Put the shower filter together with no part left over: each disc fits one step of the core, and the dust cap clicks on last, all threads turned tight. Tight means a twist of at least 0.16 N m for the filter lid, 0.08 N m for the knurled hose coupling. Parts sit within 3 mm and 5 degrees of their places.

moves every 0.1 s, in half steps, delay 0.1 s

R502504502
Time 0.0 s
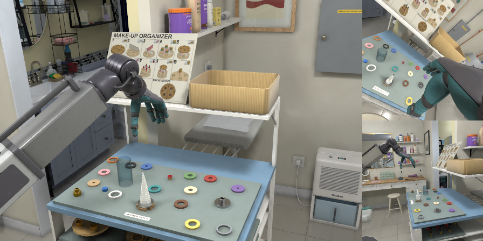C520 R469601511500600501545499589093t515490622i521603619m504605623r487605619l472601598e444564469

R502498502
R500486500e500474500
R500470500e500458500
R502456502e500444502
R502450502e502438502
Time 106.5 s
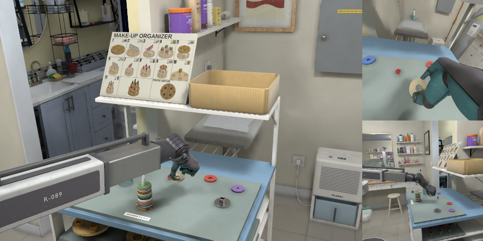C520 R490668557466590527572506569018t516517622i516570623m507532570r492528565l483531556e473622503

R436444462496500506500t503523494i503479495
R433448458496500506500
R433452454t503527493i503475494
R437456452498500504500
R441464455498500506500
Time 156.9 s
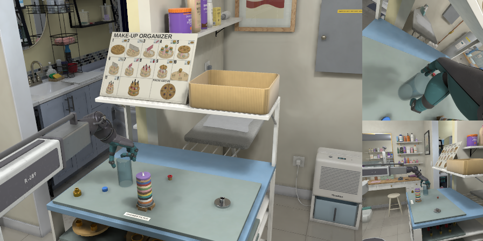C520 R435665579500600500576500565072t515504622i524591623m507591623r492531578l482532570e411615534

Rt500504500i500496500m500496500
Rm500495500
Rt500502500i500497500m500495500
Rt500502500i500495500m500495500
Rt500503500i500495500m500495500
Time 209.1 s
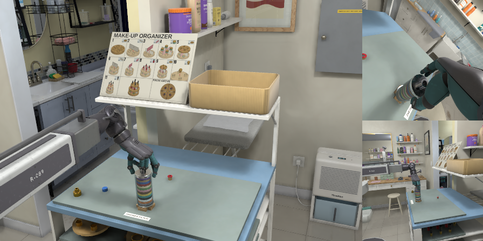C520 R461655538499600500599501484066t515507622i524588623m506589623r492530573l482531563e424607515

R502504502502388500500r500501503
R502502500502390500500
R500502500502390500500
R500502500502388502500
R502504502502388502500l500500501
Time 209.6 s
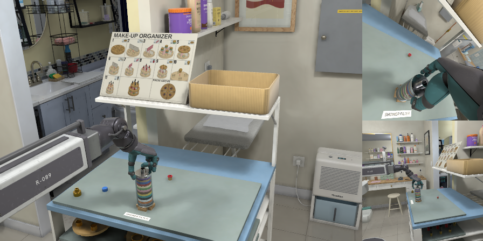C520 R460655538500600499565501576066t515507622i523588623m506589623r492531578l482532570e433607493

R502502502502388502500
R502502502502390502500
R502502500502390504500
R502502500502396504500
R502502500500434502500
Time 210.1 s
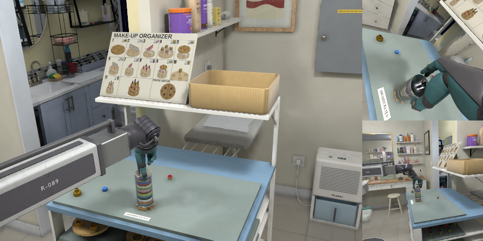C520 R460655538501600499469501595066t515507622i523588623m506588623r492531578l482532570e456607494

R500502502500474502500
hold
hold
Rt500502500i500501500m500498500
Rt500505500i500498500m500495500
Ri500494500
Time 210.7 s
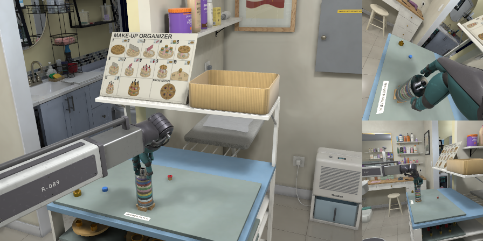C520 R460655538500600500443500582066t515507622i523588623m506588623r492531578l482532570e463607498

Ri500491500m500495500
Rt500498500i500497500m500495500
Ri500497500m500495500
Rt500506499i500499500m500497499
Rt501521497i499491500m500491498r500499496l501500497
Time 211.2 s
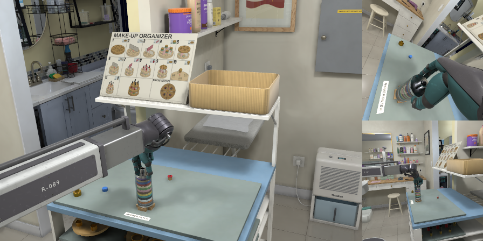C520 R460655538500600500443500582057t515508623i523581623m506580623r492531578l482532570e463607498

Rt502533492i499485498m500485496l501499496
Rt502533492i499483498m499483496r500499496l502499496
R502502500500508500500t502532491i499482497m499482495r500499496l502499496
R502504502500546500500t502529493i498484498m500484496r500499496l501500496
R502504502500586500500t502524495i498487499m500487497r500499496l501499496
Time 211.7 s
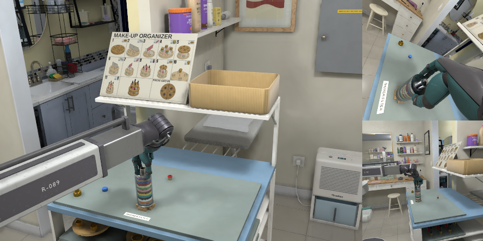C520 R460655538500600500445500583049t515514622i524578623m506578623r492530574l483531565e462607498

R502504500500606500500t502518496i499491499m500491498r500499496l501499496
R502506502500610500500t501508499i499496500m500495500r500499496l501500496
R502506502500612498500t501500499i499500500m501500500r500499496l500500497
R502504502500612498500t501502499i499499500m500498500r500500498l500501501
R504504502500612498500t501505499i499496500m500496499r499501501l500501505
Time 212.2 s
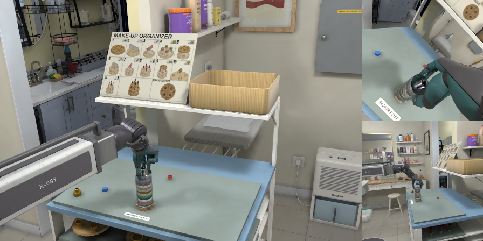C520 R461655538499600499532501595052t515512622i524579623m506579623r492529568l484530559e441607490

R504504502500612496500t501511499i499493500m500493499
R504504500500612496500t501519497i499489499m500489498r500501499l500500502
R504502500500610496500t502521496i499489499m500488497r500500496l500500498
R504502500498610498500m500489497l501500497
R502502500498612498500t501517497i499492499m500492498r500499496l501500497
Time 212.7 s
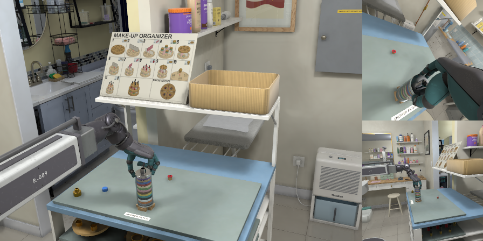C520 R461655537499600501597501523050t515513622i524578623m506578623r492530569l483531561e425607504

R502502500498612498500t501514498i499494500m500493499r500500496l501500498
R502502500498612498500t501512498i499495500m500494499r500500496
R502502500498612500500t501510499m500495499
R500502502498602500500t501509499m500494499
R502500502496566500500t501514498i499492499m500492498
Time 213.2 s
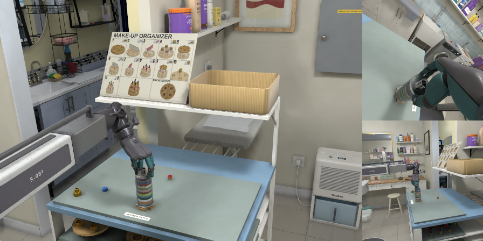C520 R461656537500600501570501429050t515513622i524579623m507578623r492529565l483531557e430607530

Rt502515497m500491498
hold
Rt502512498i499494500m500493499
Rt501510499i499495500m500494499
R502502500500502500500t501508499m500495499
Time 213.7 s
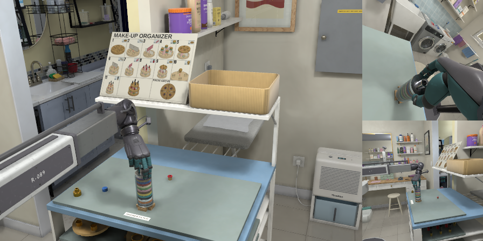C520 R461656537500600500547500412050t515513622i524579623m507578623r492529565l483531557e435607537

Rt501507499i499495500
Rt500503500i500498500m500498500r500500499
Rt501500500i500501500m500501500r500500501l500500501
Rt500499500r499500500l499500500
Ri500501500m500501500r500500499l501500500
Rt500499500i500501500m500501500r500500499l501500500
R502502500500496500500t500497500i500503500m500503500l501500500
R502502500500460500500t500495500i500506500m500507500r500500503l500500502
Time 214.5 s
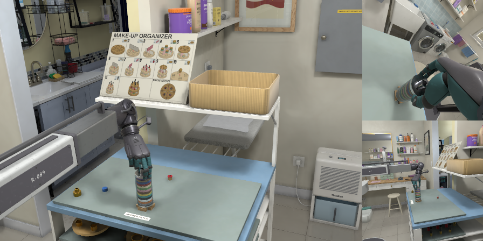C520 R461655537500600500546500411055t515511623i524581623m507581623r492529565l483531557e435607537

R502504500500416500500i500506500m500507500l500499506
R502504500500394500500r499501509l499501507
R502502500500390500500i500502500l500500505
R502502500500388500500t500501500r499502506l500502508
R502504500502388500500r500502504
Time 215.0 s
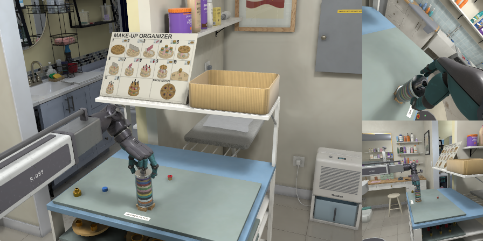C520 R461655538500600500596500472066t515506623i524588623m507588623r492530574l482531564e425607521

R500504500502390500500r500501503l500501505
R500504502502390500500
R502504502502388500500
R502504500502388502500l500501501
R500502500502388502500
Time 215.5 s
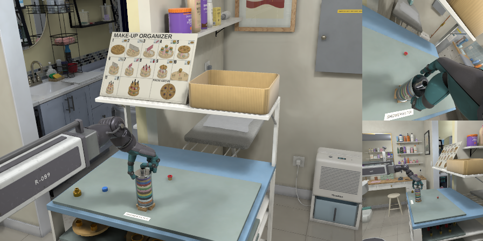C520 R461656538500600499574501568065t515507623i524588623m507588623r491531578l482532570e429607497

R500502502502388502500
R502502502502390502500l500500501
R502502500502390502500
R502502500502388502500
R502502500502394504500
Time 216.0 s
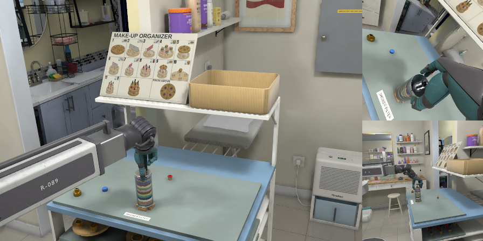C520 R460655538501600499481501598065t515507623i524588623m507588623r491531578l482532570e450607491

R502502502500430504500
R502502502500472502500
R500502500500494502500
hold
Rt500501500i500502500m500499500
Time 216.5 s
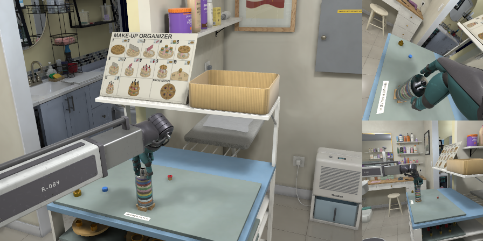C520 R460655538500600500443500582065t515507623i524588623m507588623r491531578l482532570e463607498

Rt500505500i500498500m500495500
Ri500494500
Ri500491500m500495499
Rt500498500i500496500m500494500
Ri500496500m500495500
Rt500505499i499499500m500497499r500500499
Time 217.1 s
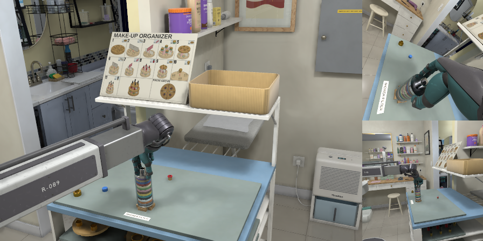C520 R460655538500600500443500582056t515510623i524581623m507582623r491531578l482532570e463607498

Rt501520497i499491500m500492498r500499496l501499497
Rt502532492i499485498m499485496
Rt503533492i499483498m499483496r500499496l502499496
R502504500500504500500t503529493r500499496l502500496
R502504502500540500500t502524495i498486499m500486497r500499496l502500496
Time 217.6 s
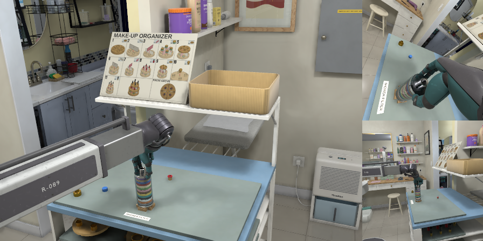C520 R460655538500600500443500582049t515514622i524579623m506578623r492530575l482531567e463607498

R502504502498584500500t502520496i498489499m500490498r500499496l501499496
R500504500500606498500t501516497i499492499m500492498r500499496l501499496
R500506502500612498500t501512498i499494499m500494499r500499496l500499496
R502506502500612498500t501509498i499495499m500496499r500499496
R502504502500612498500t501507499i499496500r500499496l500501498
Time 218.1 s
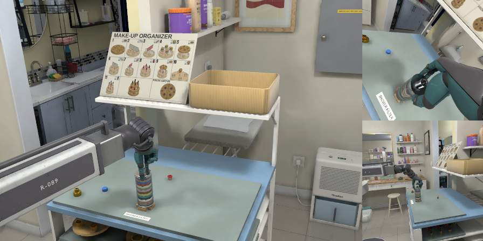C520 R461655538499600499510501599050t515513622i524579623m506578623r492529570l484530560e447607490

R502504502500610498500i499495500m500496499r500500497
R502504502500610496500i500494500m500494499
R502504502500612496500t502510498i500493500r500501498
R502504502500612496500t502511498m500493499r500500497
R502504502500612498500t502512498i499493500
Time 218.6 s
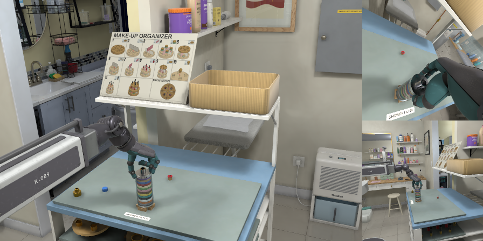C520 R461655537499600500590501544051t514512622i524579623m506579623r492528566l483531557e427607499

R502504500500612498500t502513498i499492500m500492499r500500497
R502502500498612498500t502514497i499491499
R502502502498610500500t502517497i499490499m500491498
R502504502498612500500t502519497i499489499m500490498
R500502502498606500500t502516497i499491499m500491498l501500500
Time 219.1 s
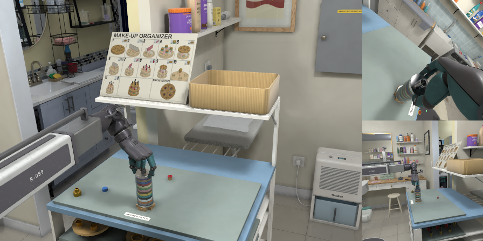C520 R461656537500600501584501446050t515513622i524579623m506578623r492528565l483531557e427607525

R502502502498570500500t502514498i499493500m500493499
R504502502498528502500t502512498m500494499
R502502500498506502500t502511498m501495499
Rt502512498m500493498l500500501
Rt502518497i498489499m500490498
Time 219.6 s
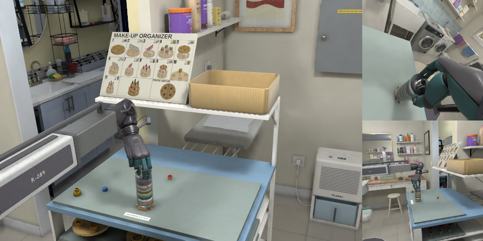C520 R461656537500600500546500411051t515513622i524579623m506578623r492528564l483531556e435607536

Rt501511499i499493500m500494499r500500499
Rt500502500i500499500m500499500r500500499l501500500
R502502500500502500500t500499500i500501500m500501500r500500501
Ri500501500m500501500r499500500
Rt500499500i500501500m500501500r499500500
Ri500501500m500502500r500500499
